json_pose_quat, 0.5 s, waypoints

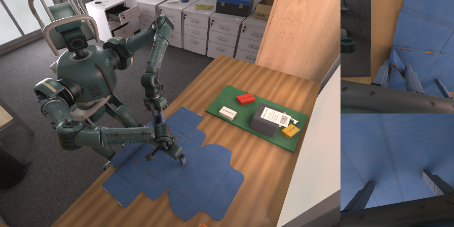R 583 -107 837, 2 20 -98, -99 12 0, 110. L 443 11 881, 23 -15 -96, 96 -11 25, 33. Base. Camera 840 -462 1587, -39 55 -74, 85 52 -6
{"right": {"position": [0.583, -0.107, 0.837], "rotation": [0.075, -0.661, 0.744, 0.067], "gripper": 0.110}, "left": {"position": [0.443, 0.011, 0.881], "rotation": [0.134, 0.745, 0.652, 0.040], "gripper": 0.033}, "base": [0.000, 0.000, 0.000]}

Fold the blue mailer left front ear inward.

{"right": {"position": [0.582, -0.106, 0.828], "rotation": [0.071, -0.663, 0.742, 0.071]}, "left": {"position": [0.433, -0.008, 0.878], "rotation": [0.149, 0.744, 0.651, 0.025], "gripper": 0.031}}
